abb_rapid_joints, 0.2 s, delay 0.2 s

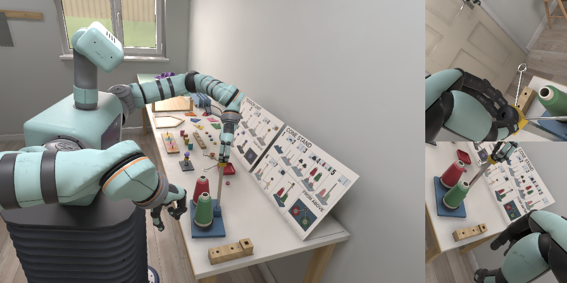R joints 75 131 -58 131 155 -61 -15, 331 -336 312, 0 0 -100, 69 72 0, 18, tips 13 18 104, 13 61 105, 5 37 62. L joints 103 49 -75 93 140 -70 -12, 472 -7 278, 0 0 -100, 5 100 0, 17, tips 17 -24 104, 21 -55 105, 4 -53 105. Torso joints 236. Base. Camera 376 -724 701, 7 89 -46, 100 -3 8
T_ROB_R: MoveAbsJ [74.6,131.5,-58.5,131.1,154.8,-61.5,-14.9], vmax, fine, tool0;
T_ROB_R: g_MoveTo 18.0;
T_ROB_R: Set_thumb [12.6,18.0,103.9];
T_ROB_R: Set_index [13.0,60.6,105.0];
T_ROB_R: Set_middle [5.4,36.6,61.8];
T_ROB_L: MoveAbsJ [102.6,48.8,-74.5,93.4,139.7,-69.6,-11.6], vmax, fine, tool0;
T_ROB_L: g_MoveTo 17.3;
T_ROB_L: Set_thumb [17.4,-24.2,104.0];
T_ROB_L: Set_index [20.6,-55.4,105.4];
T_ROB_L: Set_middle [4.2,-52.9,104.8];
Set_torso [236.4];
Set_base [0.0,0.0,0.0];

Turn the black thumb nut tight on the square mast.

T_ROB_R: MoveAbsJ [74.7,131.6,-58.5,131.1,154.9,-61.5,-15.0], vmax, fine, tool0;
T_ROB_R: g_MoveTo 18.2;
T_ROB_R: Set_thumb [12.7,18.6,103.9];
T_ROB_R: Set_index [13.0,60.5,105.0];
T_ROB_R: Set_middle [5.4,36.9,62.0];
T_ROB_L: MoveAbsJ [102.1,48.5,-73.7,92.8,140.9,-71.0,-13.7], vmax, fine, tool0;
T_ROB_L: g_MoveTo 2.3;
T_ROB_L: Set_thumb [13.6,-50.2,93.0];
T_ROB_L: Set_index [17.6,-39.5,100.4];
T_ROB_L: Set_middle [4.4,-41.9,99.7];
